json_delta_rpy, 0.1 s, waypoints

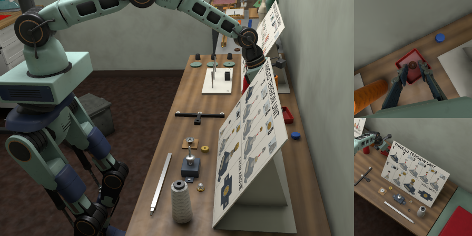R 789 113 33, 40 -6 -91, -15 -99 0, 35. Base. Camera 723 -957 654, -23 83 -52, 97 21 -8

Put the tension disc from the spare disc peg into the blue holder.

{"arm": {"position": {"x": 0.0, "y": 0.0, "z": 30.0}}, "base": {"forward": 0.6, "left": 0.3, "turn_left": 0.0}}
